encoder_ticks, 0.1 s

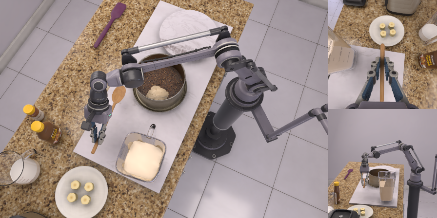R joints 9 35 96 32 74 113, 643 23 153, 35 46 -81, 80 -60 1, 11. Camera 484 276 1023, -11 -30 -95, -94 34 0
2148,2447,3139,2415,2888,3334,11

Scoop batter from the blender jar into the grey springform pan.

2135,2421,3076,2465,2887,3279,0
